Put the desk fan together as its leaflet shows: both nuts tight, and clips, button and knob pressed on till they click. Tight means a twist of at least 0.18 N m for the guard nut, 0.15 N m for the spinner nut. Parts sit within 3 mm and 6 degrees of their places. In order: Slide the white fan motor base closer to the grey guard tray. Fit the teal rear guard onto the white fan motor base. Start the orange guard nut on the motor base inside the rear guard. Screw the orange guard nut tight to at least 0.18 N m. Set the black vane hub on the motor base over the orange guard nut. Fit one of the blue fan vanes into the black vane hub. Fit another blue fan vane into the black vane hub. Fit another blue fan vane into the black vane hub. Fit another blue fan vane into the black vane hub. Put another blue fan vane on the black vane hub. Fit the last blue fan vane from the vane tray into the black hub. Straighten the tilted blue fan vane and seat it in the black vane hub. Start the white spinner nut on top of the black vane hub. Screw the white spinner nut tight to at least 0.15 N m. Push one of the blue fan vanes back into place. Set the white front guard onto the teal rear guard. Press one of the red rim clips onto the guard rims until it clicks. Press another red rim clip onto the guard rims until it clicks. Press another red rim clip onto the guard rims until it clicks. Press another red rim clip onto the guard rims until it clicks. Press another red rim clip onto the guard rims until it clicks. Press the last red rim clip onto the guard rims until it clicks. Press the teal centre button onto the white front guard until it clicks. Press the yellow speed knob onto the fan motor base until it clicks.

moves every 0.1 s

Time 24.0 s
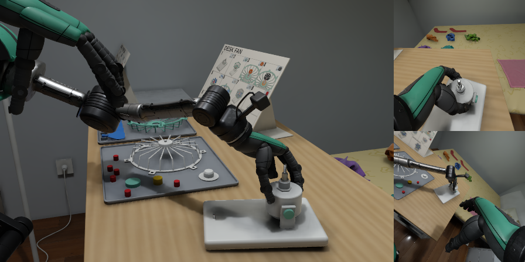C519 R458528361499600501592501540096t515488623i521606624m504606625r487607622l472604602e402524286 L541587406528586457423494436062t513492624i524416625m507414625r490458556l478458550e443562463

L462496497500496500500t506466494m499519496r499499500e491516516
L461497499500494501500e490516514
L460497500500493501500e490515512
L460494503500493501500
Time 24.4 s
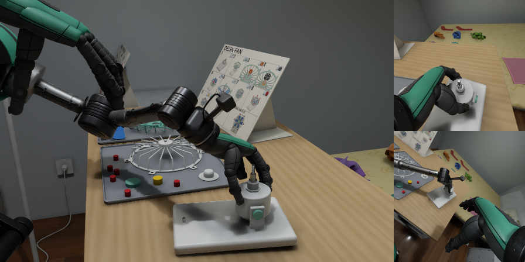C519 R458528361499600501592501540096t515488623i521606624m504606625r487607622l472604602e402524286 L528587406531586460428494431062t513492624i524416625m506414625r490457556l478458550e439569470

L460493504500494500500t507466494i498519498
L461495506500495500500
L461496506499496501500
L462496507499497501500e490510512
